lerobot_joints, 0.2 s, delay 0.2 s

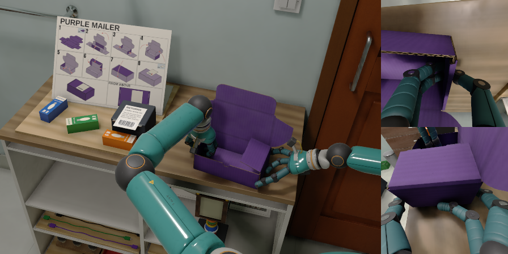R joints 110 56 -82 96 99 -22 81, 612 59 28, 29 79 -53, 92 -38 -6, 94, tips 0 -85 139, 12 59 146, -12 -6 133. L joints 113 69 -74 79 90 -75 -74, 676 254 29, 26 -9 -96, 37 93 1, 0, tips 0 13 143, 12 -5 142, -12 -5 143. Torso joints 303. Base. Camera -350 329 995, 76 -2 -64, 0 -100 4
{"right_j1.pos": 110.5, "right_j2.pos": 56.3, "right_j3.pos": -81.6, "right_j4.pos": 96.1, "right_j5.pos": 99.0, "right_j6.pos": -21.7, "right_j7.pos": 81.3, "right_grip.pos": 75, "right_thumb_x.pos": 0.0, "right_thumb_y.pos": -85.2, "right_thumb_z.pos": 139.1, "right_index_x.pos": 11.5, "right_index_y.pos": 58.8, "right_index_z.pos": 145.9, "right_middle_x.pos": -11.5, "right_middle_y.pos": -6.2, "right_middle_z.pos": 133.4, "left_j1.pos": 113.3, "left_j2.pos": 68.7, "left_j3.pos": -73.6, "left_j4.pos": 79.4, "left_j5.pos": 90.2, "left_j6.pos": -74.9, "left_j7.pos": -74.3, "left_grip.pos": 0, "left_thumb_x.pos": 0.0, "left_thumb_y.pos": 12.5, "left_thumb_z.pos": 143.0, "left_index_x.pos": 11.5, "left_index_y.pos": -4.6, "left_index_z.pos": 141.9, "left_middle_x.pos": -11.5, "left_middle_y.pos": -5.3, "left_middle_z.pos": 142.8, "t1.pos": 303.4, "forward.pos": 0.0, "left.pos": 0.0, "turn_left.pos": 0.0}

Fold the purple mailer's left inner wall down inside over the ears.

{"right_j1.pos": 110.7, "right_j2.pos": 56.1, "right_j3.pos": -81.9, "right_j4.pos": 96.0, "right_j5.pos": 98.5, "right_j6.pos": -21.4, "right_j7.pos": 82.0, "right_grip.pos": 63, "right_thumb_x.pos": 0.0, "right_thumb_y.pos": -81.5, "right_thumb_z.pos": 141.0, "right_index_x.pos": 11.5, "right_index_y.pos": 51.7, "right_index_z.pos": 146.8, "right_middle_x.pos": -11.5, "right_middle_y.pos": 0.2, "right_middle_z.pos": 138.2, "left_j1.pos": 111.2, "left_j2.pos": 71.3, "left_j3.pos": -72.4, "left_j4.pos": 82.8, "left_j5.pos": 89.7, "left_j6.pos": -70.4, "left_j7.pos": -74.2, "left_grip.pos": 0, "left_thumb_x.pos": 0.0, "left_thumb_y.pos": -11.3, "left_thumb_z.pos": 129.8, "left_index_x.pos": 11.5, "left_index_y.pos": 8.4, "left_index_z.pos": 135.9, "left_middle_x.pos": -11.5, "left_middle_y.pos": 7.6, "left_middle_z.pos": 136.2, "t1.pos": 303.4, "forward.pos": 0.0, "left.pos": 0.0, "turn_left.pos": 0.0}
